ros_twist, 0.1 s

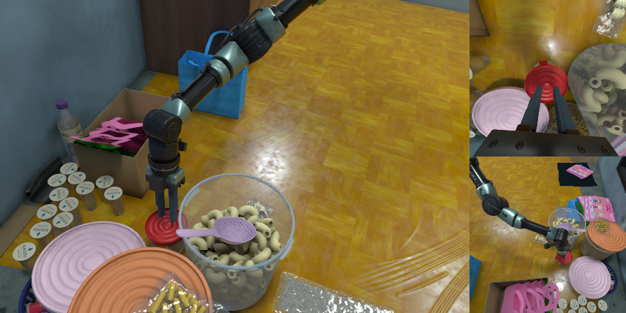R 565 152 125, 7 17 -98, -67 74 8, 23. Camera 656 654 800, -33 -65 -69, -91 40 7

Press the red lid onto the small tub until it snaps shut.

twist: {linear: {x: 0.005, y: 0.008, z: -0.034}, angular: {x: 0.00, y: 0.00, z: 0.00}}
gripper: {position: 0.023}
